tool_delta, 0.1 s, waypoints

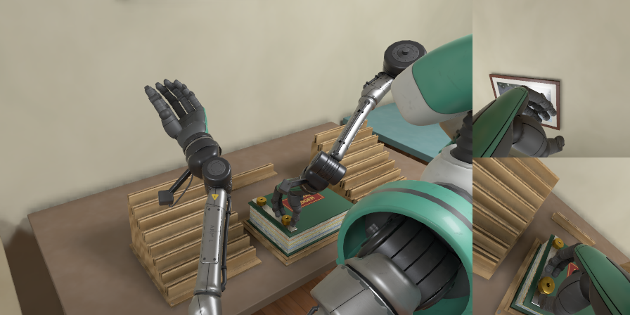R 143 637 846, 1 100 0, -53 0 85, 35, tips 15 21 125, 24 72 125, 6 72 125, -10 40 62, -22 40 56. L -153 269 743, -62 -73 28, -5 -32 -94, 34, tips 15 -22 125, 21 -71 125, 4 -72 126, -13 -72 121, -28 -74 110. Base. Camera 738, 1 48 88, 100 -2 0

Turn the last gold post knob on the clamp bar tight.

R498499501501501400501t500500500i500500500m500500500r500499504l501500503 L500500500500501501499t500500499i500500500m500499500l500500500 B500500500
